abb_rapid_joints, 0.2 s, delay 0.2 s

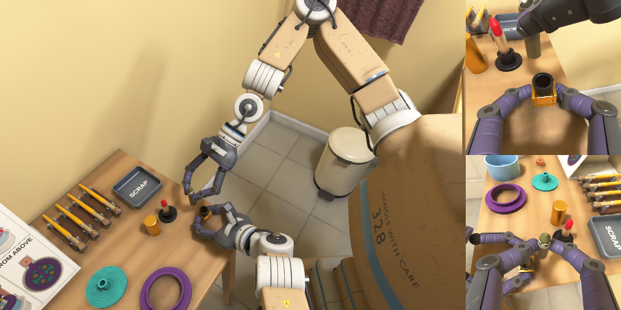R joints -37 129 33 126 -13 -8 -156, 483 -199 94, 59 53 -62, 67 -74 0, 9, tips 0 -12 144, 0 13 146. L joints 94 -7 -106 91 -24 -44 -152, 460 -180 17, 60 -64 -48, -73 -69 0, 20, tips 0 19 144, 0 -18 146. Torso joints 331. Base. Camera 417 152 666, -5 -63 -78, -100 7 1
T_ROB_R: MoveAbsJ [-36.7,129.5,33.1,125.5,-13.1,-7.9,-155.7], vmax, fine, tool0;
T_ROB_R: g_MoveTo 8.6;
T_ROB_R: Set_thumb [0.0,-12.3,144.4];
T_ROB_R: Set_index [0.0,12.9,145.8];
T_ROB_L: MoveAbsJ [93.7,-6.8,-105.7,91.1,-23.8,-44.5,-151.5], vmax, fine, tool0;
T_ROB_L: g_MoveTo 20.3;
T_ROB_L: Set_thumb [0.0,18.9,144.2];
T_ROB_L: Set_index [0.0,-18.0,145.7];
Set_torso [331.2];
Set_base [0.0,0.0,0.0];

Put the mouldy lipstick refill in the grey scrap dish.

T_ROB_R: MoveAbsJ [-44.3,134.6,34.0,104.8,-10.2,0.6,-155.4], vmax, fine, tool0;
T_ROB_R: g_MoveTo 0.0;
T_ROB_R: Set_thumb [0.0,3.4,138.1];
T_ROB_R: Set_index [0.0,-12.7,132.4];
T_ROB_L: MoveAbsJ [93.5,-6.8,-106.0,91.0,-23.7,-44.3,-151.7], vmax, fine, tool0;
T_ROB_L: g_MoveTo 5.5;
T_ROB_L: Set_thumb [0.0,-24.2,115.1];
T_ROB_L: Set_index [0.0,39.0,91.8];
